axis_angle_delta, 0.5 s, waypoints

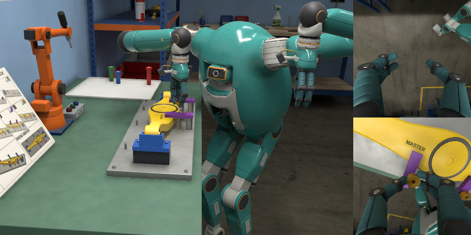R 380 30 928, -1 -1 -100, -34 -94 1, 19, tips 0 -18 145, 12 17 146, -12 20 146. L 296 464 1033, 0 -1 -100, -76 -65 1, 59, tips 0 39 145, 12 -38 147, -12 -38 147. Base. Camera 1238 979 1330, -63 -70 -34, -75 66 3

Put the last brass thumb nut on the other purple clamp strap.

right position: 0.0 1.1 -0.1; rotation: 0.05 -0.01 1.00 4.9; gripper: 0.4; thumb: 0.0 1.6 -0.7; index: 0.0 -1.2 -0.4; middle: 0.0 -1.3 -0.5
left position: 0.0 0.0 0.0; rotation: -0.65 -0.74 0.15 0.1; gripper: 6.1; thumb: 0.0 0.1 0.0; index: 0.0 -0.1 0.0; middle: 0.0 0.0 0.0
